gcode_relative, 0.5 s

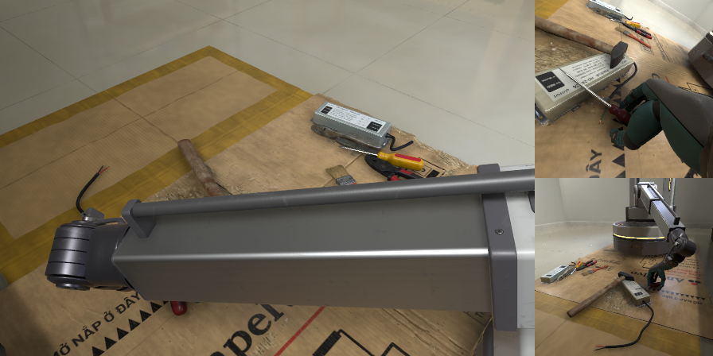R 724 253 29, 23 -3 -97, -43 -90 -7, 43, tips 15 18 122, 21 76 123, 4 77 123, -12 77 119, -28 78 107. Camera 325 434 655, 51 -53 -68, -72 -69 0

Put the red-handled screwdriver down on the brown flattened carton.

G91 G1 X0.0 Y0.0 Z0.0 A0.0 B0.0 C0.0 S28.9
M100 (thumb) 0.2 4.8 0.1
M100 (index) 0.0 -6.3 0.0
M100 (middle) 0.0 -7.1 0.0
M100 (ring) 0.0 -7.1 0.0
M100 (little) 0.0 -6.0 -0.2
